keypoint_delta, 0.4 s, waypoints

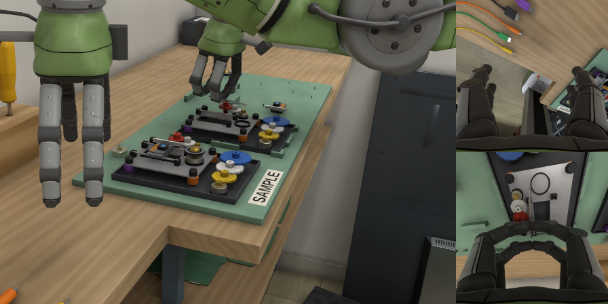R -10 309 958, -12 99 7, -41 1 -91, 0, tips 18 -8 130, 18 6 131, -18 6 131, -18 -6 131. L -136 232 498, 0 100 0, -15 0 99, 126, tips 18 74 147, 18 -74 147, -18 -74 147, -18 74 147. Base. Camera 374, 2 40 92, 100 -6 0

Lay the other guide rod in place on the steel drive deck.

R472517468495501499497500489t500502498i500495497m500494497r500506497 L500500500500500499500501499 B500500500
